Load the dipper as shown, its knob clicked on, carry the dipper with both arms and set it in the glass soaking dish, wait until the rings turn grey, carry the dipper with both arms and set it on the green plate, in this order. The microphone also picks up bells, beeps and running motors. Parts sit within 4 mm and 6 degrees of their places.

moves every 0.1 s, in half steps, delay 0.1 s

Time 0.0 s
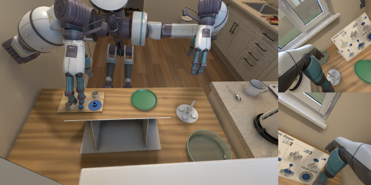C549 R454602346499600500494500400119t521486652i530630654m506630655e363606406 L575605395499600500505500600119t521514652i530370654m506370654e634611498

hold
R500498500
R500496500
R500492500e509506496 L500502500e500502500
R500488500e512508495 Le501502498
R502484501e511502497 Le501502498
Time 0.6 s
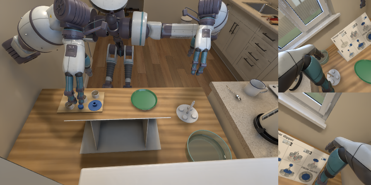C549 R454601346499600500494500400119t521486652i530630654m506630655e365606406 L574605395499600500505500600119t521514652i530370654m506370654e634612498

R500482500e509496498 Le499502496
R499478502e511492499 Le501504496
R499474502e508488500 L500502500e501504496
R500472500e510484501 Le501504496
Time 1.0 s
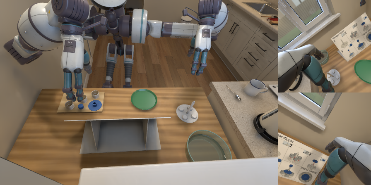C549 R454596346499600500494500400119t521486652i530630654m506630655e367605405 L574605395499600500505500600119t521514652i530370654m506370654e635612497

R500468500e510480501 Le499506496
R502466501e510476501 Le499506496
R500466500e510476501 Le497508495
R500458500e510470503 Le495508494
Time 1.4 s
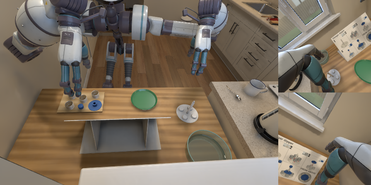C549 R454590346499600500495500400119t521486652i530630654m506630655e369600406 L575605395499600500505500600119t521514652i530370654m506370654e634614497

R500456500e508468502 L501500498e495510494
R500460500e510470501 Le495510494
R500456500e512472501 Le495508496
R500450500e512466501 Le494506498
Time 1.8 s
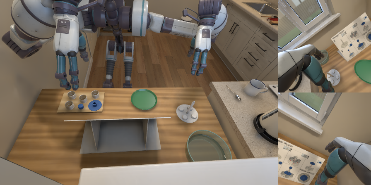C549 R454579346499600500494500400119t521486652i530630654m506630655e371594406 L575605395499600500505500600119t521514652i530370654m506370654e633616495

R500458500e508468502 L500502500e494506500
R500470500e505474504 Le494506500
R500468500e505472504 L500500500e492504500
R500462500498500499500e505468506 Le491504502
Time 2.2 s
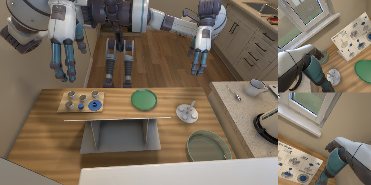C549 R454571346499600500494500400119t521486652i530630654m506630655e373587406 L575605395499600500505500600119t521514652i530370654m506370654e632617495

R500458500e507466506 Le491502504
R499458502e507466506 Le490500505
R499458502e509464507 Le490500507
R500458500e509462507 Le488498507
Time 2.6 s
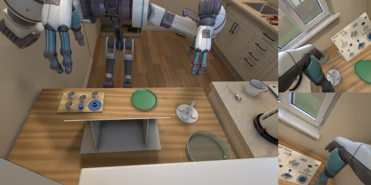C549 R454563346500600499495499400119t521486652i530630654m506630655e374580408 L575605395499600500505500600119t521514652i530370654m506370654e630617496

R500458500e508460509 Le487496509
R500460500e507460510 L500502500e487494511
R500456500e507458510 Le486492513
R500456500e507460512 Le487492515
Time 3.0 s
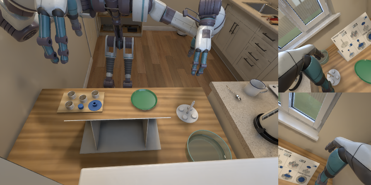C549 R454554346500600500495500400119t521486652i530630654m506630655e376571410 L575605395499600500505500600119t521514652i530370654m506370654e627617499

R499460502e507462512 Le487490515
R500464500e506464514 Le487488515
R500468500e506466516 L502498501e487488517
R500470500e505466518 Le485486516
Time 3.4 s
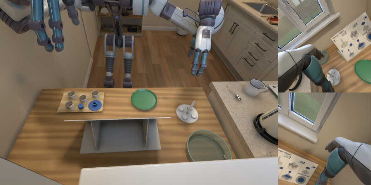C549 R454546347500600500495500400119t521486652i530630654m506630655e377564412 L575605395499600500505500600119t521514652i530370654m506370654e624614502

R502474501e505470518 Le487486515
R502480501e508476515 Le490488514
R501484498e509484511 L500500500e491492510
R499486498e510488509 Le494492507
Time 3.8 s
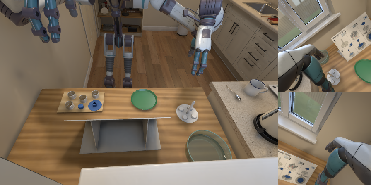C549 R454541347500600500495500400119t521486652i530630654m506630655e378559416 L574605395499600501505499600119t521514652i530370654m506370654e622612505

R499490498e509492507
R501494498e509498505
R500494500500500500500e510500503 L500494500
R500498500e508504500 L500494500
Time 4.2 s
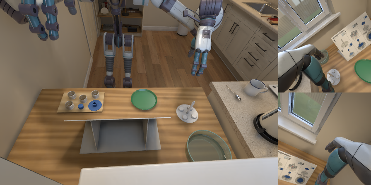C549 R454540346500600500495500400119t521486652i530630654m506630655e380558417 L575605395499600501505499600119t521514652i530370654m506370654e621611506

L500498500
R500500500
L500496500
hold
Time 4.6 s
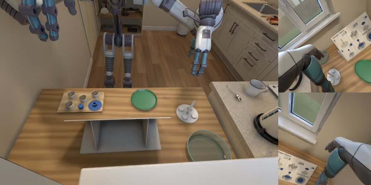C549 R454540346500600500495500400119t521486652i530630654m506630655e381559417 L575605395499600500505500600119t521514652i530370654m506370654e621611506

hold
R500498500 Li498500500m500510500
Li496500500m500537493
Li493500499m501565468
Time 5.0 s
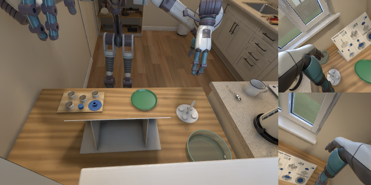C549 R454540346500600500495500400119t521486652i530630654m506630655e381559417 L575605395499600500505500600116t521514652i528371654m506384654e621611506

Li494500499m502561450
Lm504537448
hold
hold
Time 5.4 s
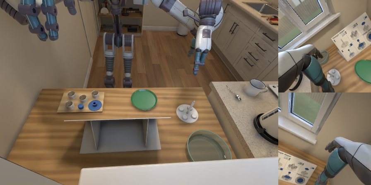C549 R454540346500600500495500400119t521486652i530630654m506630655e381559417 L575605395499600500505500600085t521514652i522371653m509446595e621611506

Lm500500496
hold
Ri499500500m500498500
Ri497500500m500476498
Ri494500500m501446482
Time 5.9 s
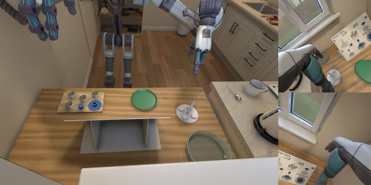C549 R454540346500600500495500400119t521486652i529630654m506624654e381559417 L575605395499600500505500600085t521514652i522371653m509445593e621611506

Ri493500499m502433454
Rm502451448
Rm502478462
hold
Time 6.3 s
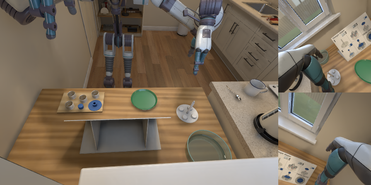C549 R454540346500600500494500400084t521486652i522626654m508556602e381559417 L575605395499600500505500600085t521514652i522371653m509445593e621611506

Rm501498492
Rm500500494
Rm500500496
B501500503
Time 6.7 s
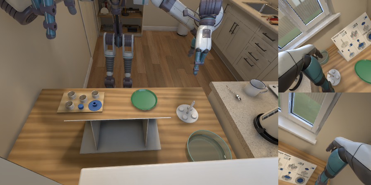C549 R454540346500600500495500400083t521486652i522625654m509555593e381559417 L575605395499600500505500600085t521514652i522371653m509445593e621611506

B505501513
B512501530
B519502548
B525503560
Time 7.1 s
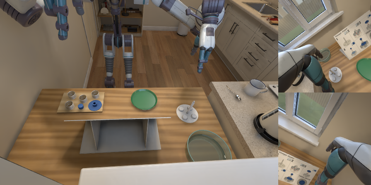C549 R468539342500600499502499400083t521486652i522625654m509555593e390559406 L585604401500600500497500600085t521514652i522371653m509445593e623611514

B528504566
B527505567
B525504562
B520503551
